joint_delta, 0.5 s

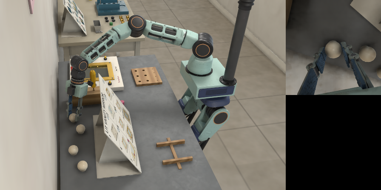R joints 21 74 55 63 -52 53 -19, 724 95 35, 19 20 -96, -72 69 0, 41. Torso joints 375. Base. Camera 681 1396 1109, -19 -78 -59, -98 21 3

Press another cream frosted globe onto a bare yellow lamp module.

R505456512506526532504490
